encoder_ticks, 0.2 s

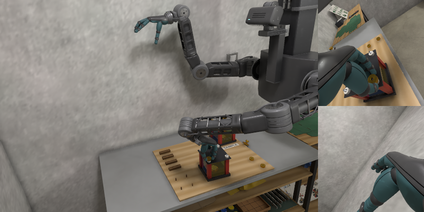R joints 88 14 -10 81 11 -94 8, 666 -286 709, 59 -6 -81, 80 -7 59, 96, tips 15 -12 123, 21 106 124, 4 106 125, -13 107 122. L joints 85 13 -101 58 121 -100 -129, 522 75 144, 1 0 -100, 99 13 1, 19, tips 16 -30 124, 24 -64 126, 6 -64 126, -10 -41 66. Torso joints 357. Base. Camera 970 881 830, -25 -88 -39, -94 31 -10
3050,2202,1938,2968,2169,978,2138,96,15,-12,123,21,106,124,4,106,125,-13,107,122,3018,2199,894,2706,3430,911,584,19,16,-30,124,24,-64,126,6,-64,126,-10,-41,66,357,0,0,2048

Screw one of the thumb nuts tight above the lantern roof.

3051,2202,1938,2967,2169,978,2138,96,15,-12,123,21,106,124,4,106,125,-13,107,122,3018,2197,894,2703,3429,911,583,1,18,-56,114,22,-49,121,5,-50,120,-10,-41,63,357,0,0,2048
